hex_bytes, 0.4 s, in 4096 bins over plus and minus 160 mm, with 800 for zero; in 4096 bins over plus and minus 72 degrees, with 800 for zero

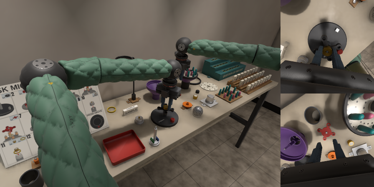R 252 464 919, 0 100 0, 93 0 37, 33. L 152 508 686, 0 100 0, 82 0 -58, 27. Camera 587, 2 54 84, 100 -4 0

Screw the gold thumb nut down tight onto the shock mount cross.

8007FF800800800800B217FF7FD8057F67F8D61FFF
